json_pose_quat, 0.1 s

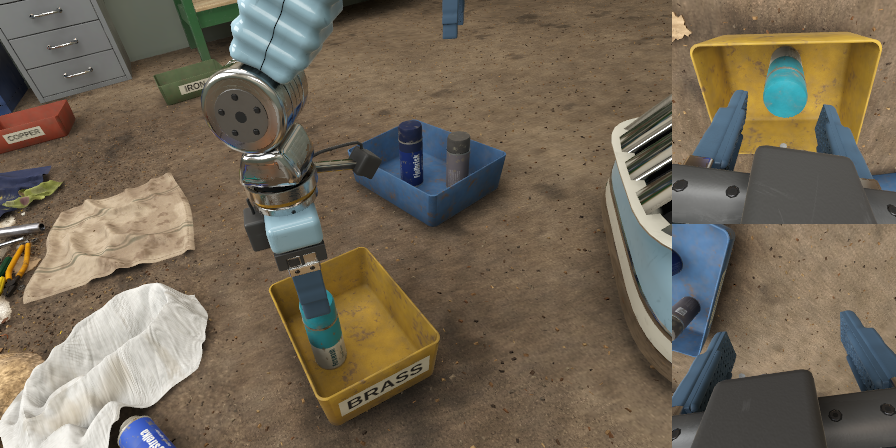R 539 -406 262, 0 0 -100, 0 -100 0, 94. L 611 260 152, -1 0 -100, 54 -84 0, 62. Camera 423 534 484, 36 -71 -61, -93 -34 -15
{"right": {"position": [0.539, -0.406, 0.262], "rotation": [0.000, 1.000, 0.001, -0.001], "gripper": 0.094}, "left": {"position": [0.611, 0.260, 0.152], "rotation": [0.001, -0.959, -0.283, 0.003], "gripper": 0.062}}

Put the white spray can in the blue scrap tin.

{"right": {"rotation": [0.000, 1.000, 0.001, 0.000]}, "left": {"position": [0.611, 0.259, 0.148], "rotation": [0.001, -0.959, -0.283, 0.002]}}
